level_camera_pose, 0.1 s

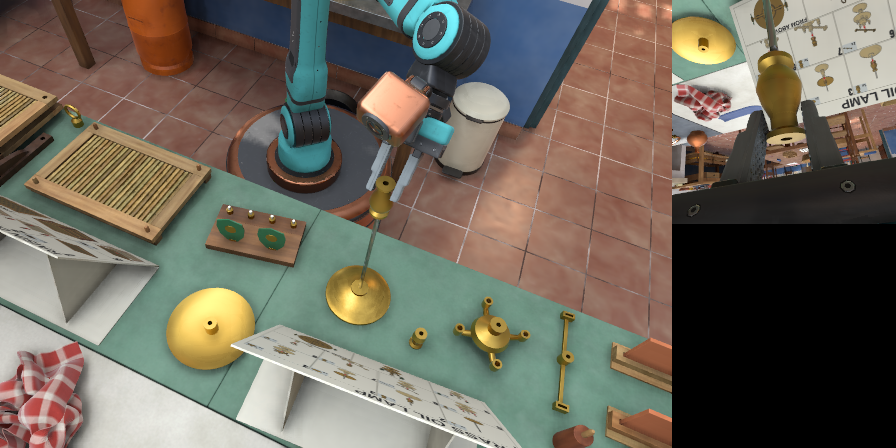R 116 535 451, -32 77 -56, 87 0 -50, 30. Camera 890, 6 81 58, 100 -8 0
R529634363468577444587500450030

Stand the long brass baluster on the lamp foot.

R529635363468576444587500450000
